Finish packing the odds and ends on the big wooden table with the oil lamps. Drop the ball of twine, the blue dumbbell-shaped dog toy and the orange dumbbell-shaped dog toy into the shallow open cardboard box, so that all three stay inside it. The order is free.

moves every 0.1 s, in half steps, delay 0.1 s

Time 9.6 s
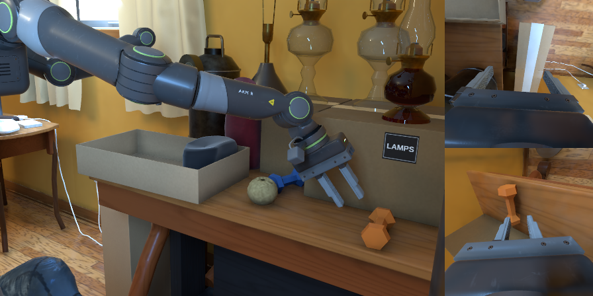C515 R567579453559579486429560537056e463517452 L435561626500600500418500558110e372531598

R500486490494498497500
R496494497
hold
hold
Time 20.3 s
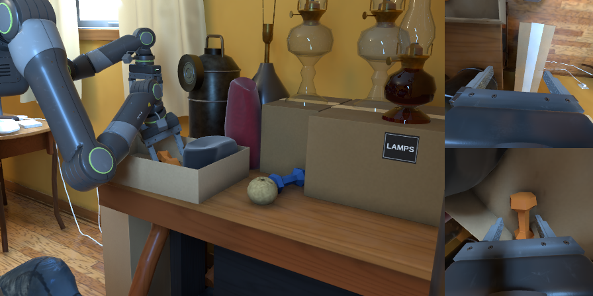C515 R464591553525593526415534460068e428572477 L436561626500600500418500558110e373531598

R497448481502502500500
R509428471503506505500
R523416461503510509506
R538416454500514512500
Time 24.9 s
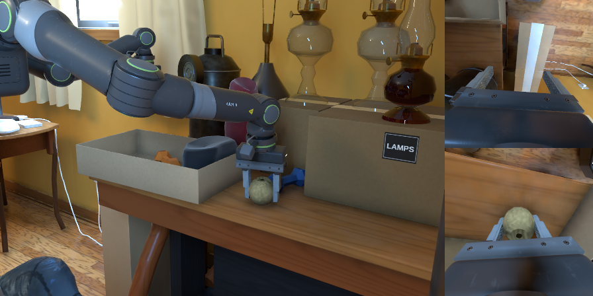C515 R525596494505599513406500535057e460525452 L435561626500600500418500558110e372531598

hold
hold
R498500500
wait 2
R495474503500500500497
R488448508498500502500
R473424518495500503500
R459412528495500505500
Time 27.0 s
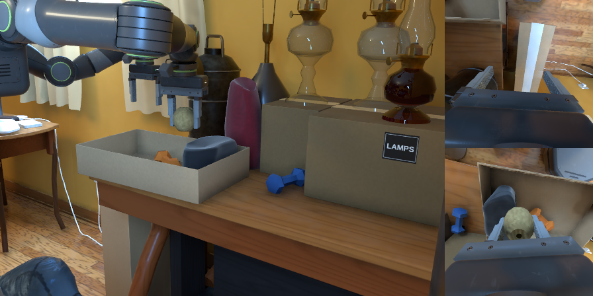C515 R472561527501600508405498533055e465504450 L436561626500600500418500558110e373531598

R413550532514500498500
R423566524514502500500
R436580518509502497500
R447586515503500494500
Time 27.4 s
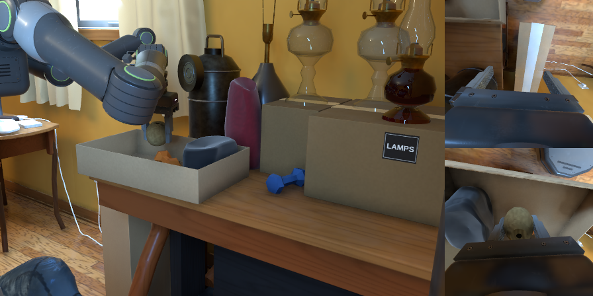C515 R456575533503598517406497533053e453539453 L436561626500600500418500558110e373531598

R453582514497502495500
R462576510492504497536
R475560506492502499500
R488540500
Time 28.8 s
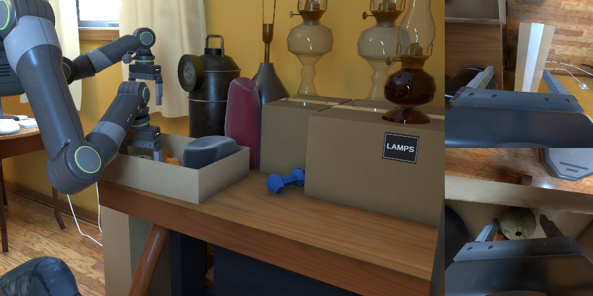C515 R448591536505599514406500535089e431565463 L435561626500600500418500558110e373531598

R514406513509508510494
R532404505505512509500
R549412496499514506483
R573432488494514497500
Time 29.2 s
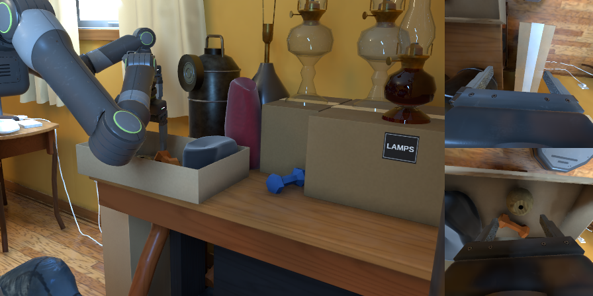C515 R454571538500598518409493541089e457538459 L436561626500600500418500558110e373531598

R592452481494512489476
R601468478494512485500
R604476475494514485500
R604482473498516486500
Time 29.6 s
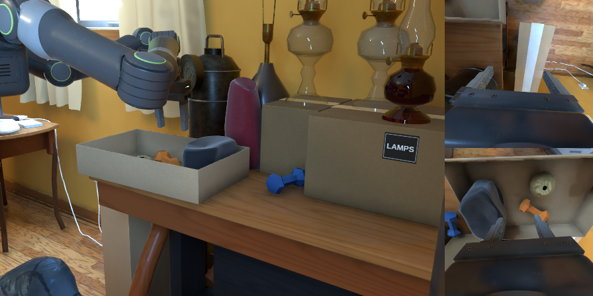C515 R474562534510599512414502551065e465516454 L436561626500600500418500558110e373531598

R604486473500518486500
R604490471500518486500
R605492469500518486500
R603500467501518484500
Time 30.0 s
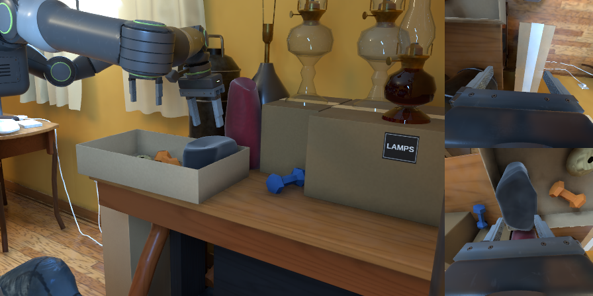C515 R498559527521597510422510562065e466505452 L436561626500600500418500558110e372531598

R601512466503518482500
R597530468505516483500
R588548472505514483500
R577562476507510481500
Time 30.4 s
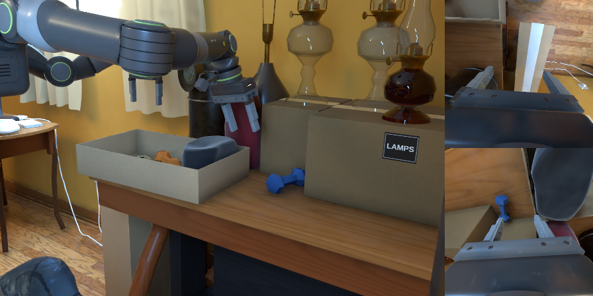C515 R521564520533594509432517571065e465513453 L436561626500600500418500558110e372531598

R566568481507508481500
R549556486505506485500
R532540493502504490500
R512520498501502494500
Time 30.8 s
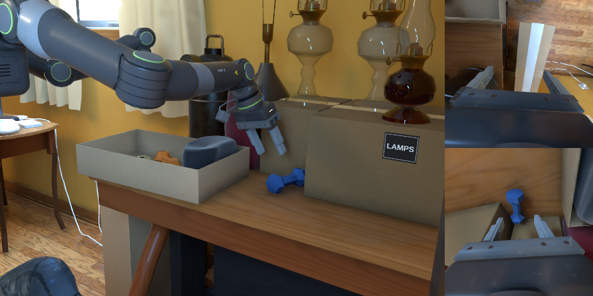C515 R535576517544589510439521576065e463525456 L436561626500600500418500558110e372531598

R500506500
hold
hold
R506514501
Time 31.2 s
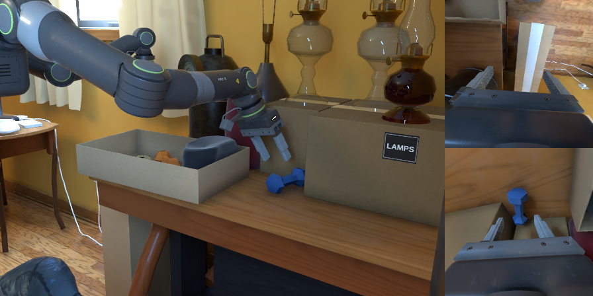C515 R536578517546588511439522576065e462526456 L435561626500600500418500558110e372531598

R516532503500502500500
R521546506
R525552506
R523546506
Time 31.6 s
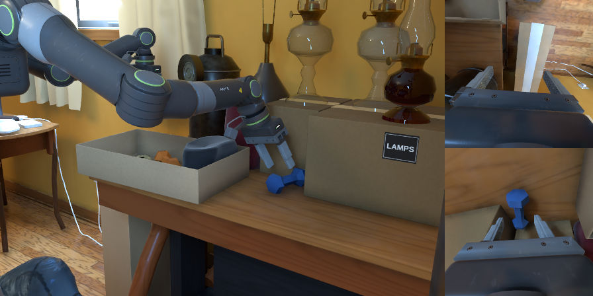C515 R541587517545589510440522577065e462535463 L436561626500600500418500558110e372531598

R518536503500500500468
R512528502
R510520502
R504510501
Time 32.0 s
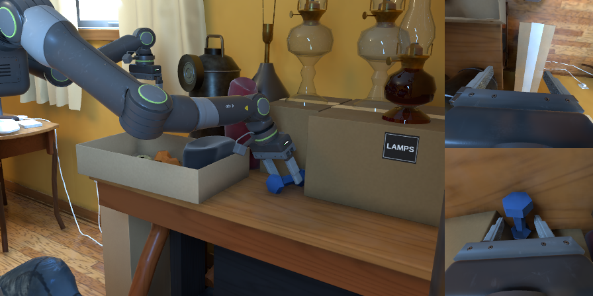C515 R545595518545589510440522577065e462540469 L436561626500600500418500558110e372531598

hold
hold
hold
hold
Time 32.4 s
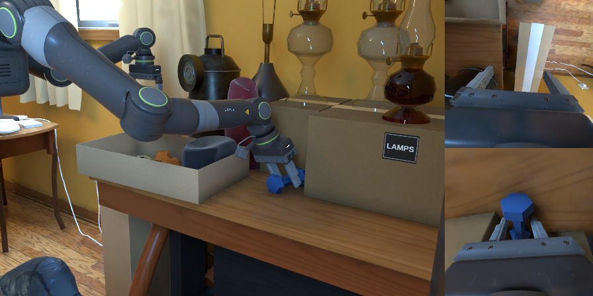C515 R545596518545589510440522577049e461540469 L436561626500600500418500558110e372531598

hold
R498498500
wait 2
R494474501
R486446500500498500500
R467424503500494500500
R446414505500490500500
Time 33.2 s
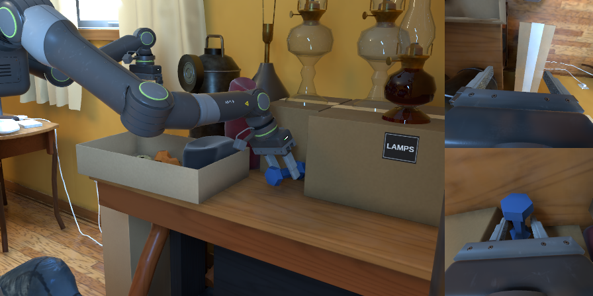C515 R542586519545589511438522576049e462534464 L436561626500600500418500558110e372531598

R433414511498486500500
R426420516498482502500
R423426522500482502500
R420430527500480502500
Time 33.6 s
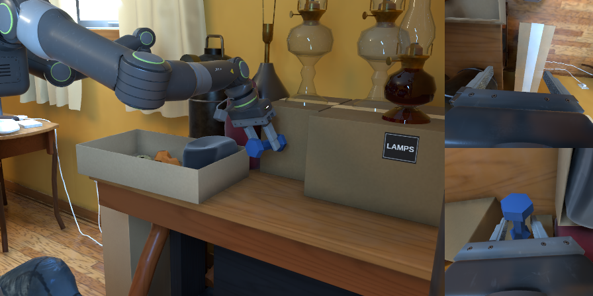C515 R527569522543589515430523568049e463517452 L436561626500600500418500558110e372531598

R415438534499478504500
R410450542501478504500
R405464545501476504500
R401478546501474506500
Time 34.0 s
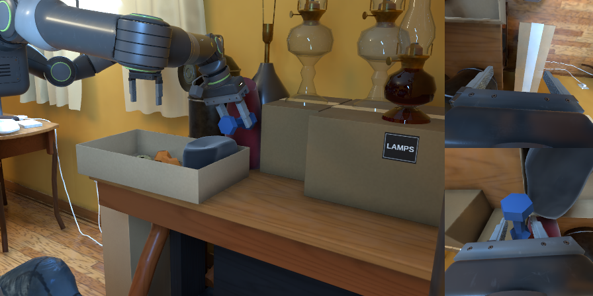C515 R508559531538590522419521554049e465503449 L435561626500600500418500558110e372531598

R401490548503472507500
R399500548505472507500
R399510548505472509500
R401518548505472509500
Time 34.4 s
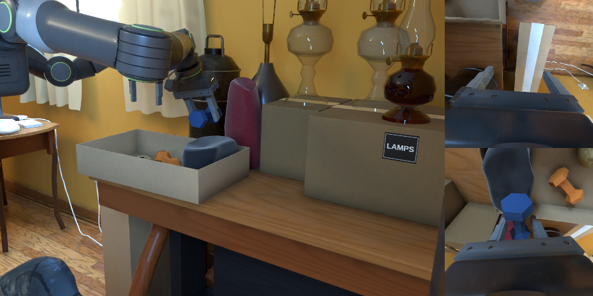C515 R486559542527591531408515537049e464515452 L436561626500600500418500558110e373531598

R401524548505472507500
R403528548505472507500
R405530549503472509500
R407532549503472509500
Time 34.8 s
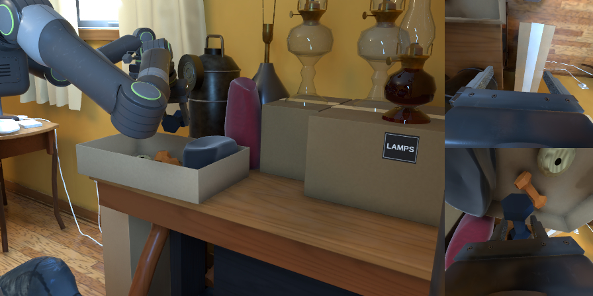C515 R465566553514591539402509516049e456545465 L436561626500600500418500558110e373531598

R407538547503474509500
R410544544503474509500
R414554538501472506500
R424566532501474506500
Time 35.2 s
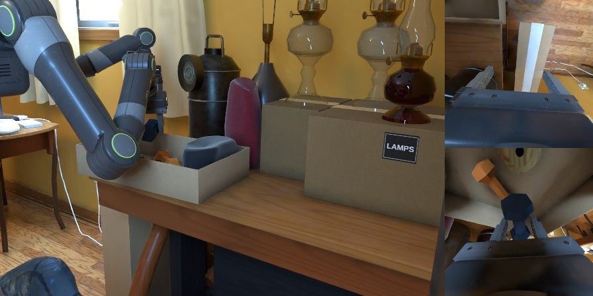C515 R445576563500591542400503495049e434570483 L435561626500600500418500558110e373531598

R444572521501480504500
R465570512502486502519
R483556505
R491538503500498500500
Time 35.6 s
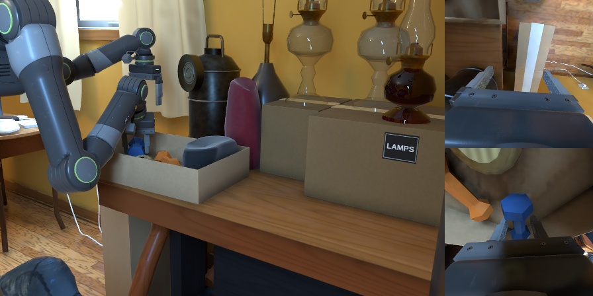C515 R437591566493590542401500484049e414579487 L435561626500600500418500558110e373531598

R496518501
hold
hold
hold
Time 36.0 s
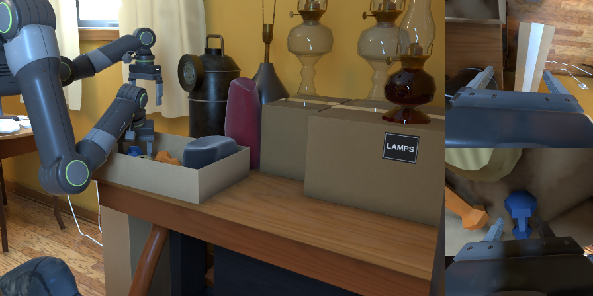C515 R437594567493591542401500484068e411579487 L436561626500600500418500558110e373531598

hold
R497476493500498500500
R498450489
R504428490502498502500
R510414491501496504515
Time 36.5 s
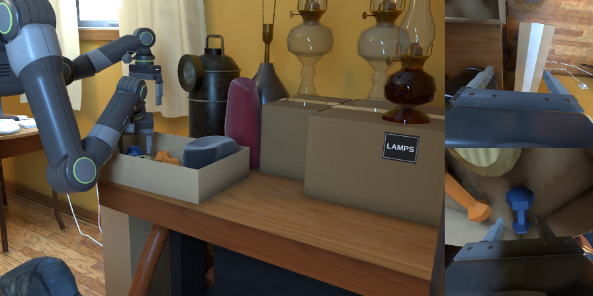C515 R437584565492590542402499483068e421577486 L435561626500600500418500558110e373531598

R523410484502498502500
R537412476502502498532
R539414474
R534420477498502500500
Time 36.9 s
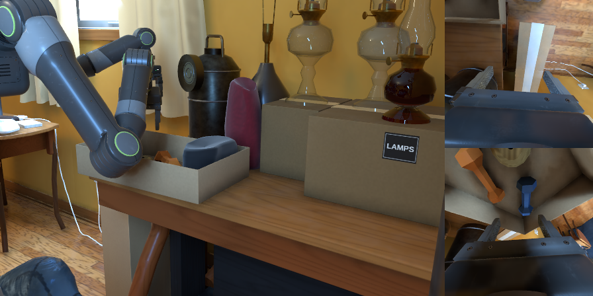C515 R444565560492590543402500483096e449558478 L436561626500600500418500558110e373531598

R525436484
R516456490498500498500
R507478495
hold
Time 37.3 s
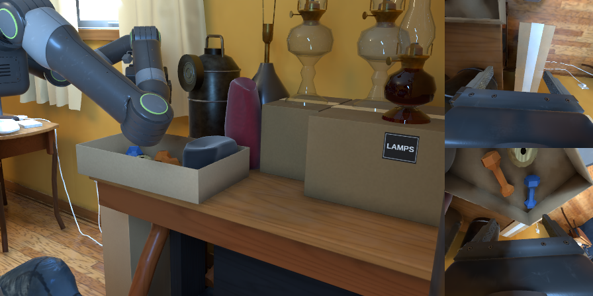C515 R449555558493591542401501483100e461543474 L435561626500600500418500558110e373531598

R498498500
hold
hold
hold
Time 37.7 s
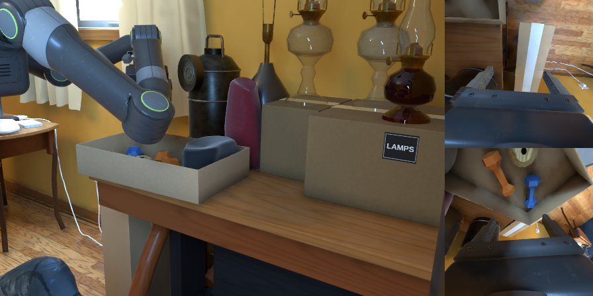C515 R449555558493591542401500483100e462543474 L436561626500600500418500558110e373531598

hold
hold
hold
hold
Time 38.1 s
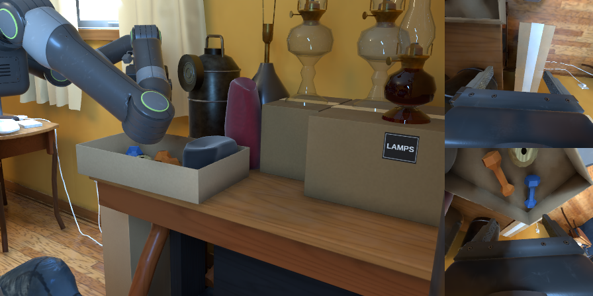C515 R449555558493591542401500483100e461543474 L436561626500600500418500558110e373531598

done
